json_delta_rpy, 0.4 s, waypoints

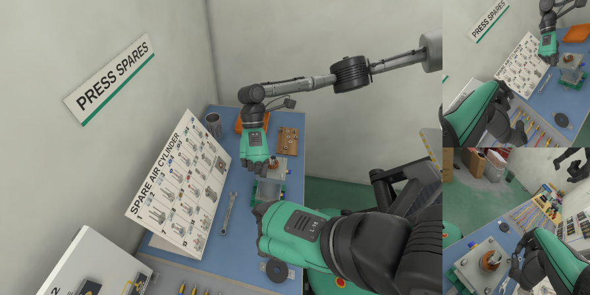R 511 77 208, -1 0 -100, -27 96 1, 3, tips 17 33 107, 19 58 108, 6 44 65, -10 42 58, -22 41 53. L 439 323 362, 1 0 -100, -91 42 -1, 32, tips 16 -15 108, 16 -79 108, 6 -43 74, -10 -40 66, -21 -39 59. Base. Camera 475 452 729, 25 -63 -74, -96 -26 -10

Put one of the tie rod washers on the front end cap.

{"right": {"position": {"x": 0.0, "y": -1.5, "z": -2.0}, "rotation": {"roll": 0.2, "pitch": -0.1, "yaw": -0.3}, "grip": 0.00, "thumb": {"thumb_x": 0.0, "thumb_y": 3.0, "thumb_z": -2.0}, "index": {"index_x": -0.2, "index_y": -3.5, "index_z": -1.8}, "middle": {"middle_x": 0.0, "middle_y": -0.9, "middle_z": 1.8}, "ring": {"ring_x": 0.0, "ring_y": -0.9, "ring_z": 0.8}, "little": {"little_x": 0.3, "little_y": 0.0, "little_z": 0.0}}, "left": {"position": {"x": 0.7, "y": -1.2, "z": -0.3}, "rotation": {"roll": -0.3, "pitch": 0.1, "yaw": 0.6}, "thumb": {"thumb_x": 0.0, "thumb_y": 0.1, "thumb_z": 0.1}, "index": {"index_x": -0.2, "index_y": -0.1, "index_z": 0.0}, "middle": {"middle_x": 0.0, "middle_y": 0.0, "middle_z": 0.1}, "ring": {"ring_x": 0.0, "ring_y": 0.1, "ring_z": 0.0}, "little": {"little_x": 0.2, "little_y": 0.0, "little_z": 0.0}}, "base": {"forward": 0.1, "left": -0.2, "turn_left": 0.0}}
